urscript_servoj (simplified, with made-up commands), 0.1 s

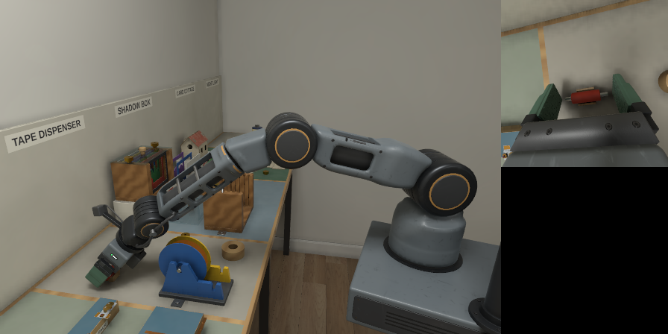R joints -26 67 60 149 -15 39, 713 296 881, 64 17 -75, 25 -97 -1, 85. Torso joints 539. Base. Camera 110 750 1361, 42 -85 -33, -90 -45 0
servoj([-0.4594, 1.1680, 1.0388, 2.6008, -0.2546, 0.6835])
rq_move(26)
set_torso([0.539])
set_base([0.000, 0.000, 0.0000])

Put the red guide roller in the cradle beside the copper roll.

servoj([-0.4597, 1.1671, 1.0388, 2.6015, -0.2554, 0.6829])
rq_move(74)
set_base([0.000, 0.000, 0.0002])
